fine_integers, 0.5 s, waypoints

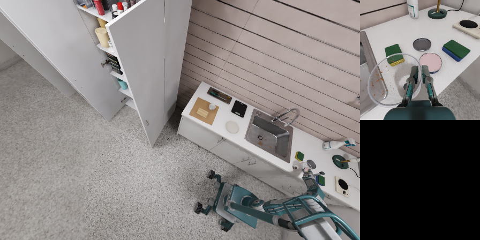R 580 -389 542, 74 -51 -44, -57 -82 0, 7. Base. Camera -198 834 1721, 44 12 -89, 48 -87 12
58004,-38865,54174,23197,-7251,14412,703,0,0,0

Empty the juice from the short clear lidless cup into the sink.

58038,-38827,54177,23206,-7237,14397,4014,-1,2,0
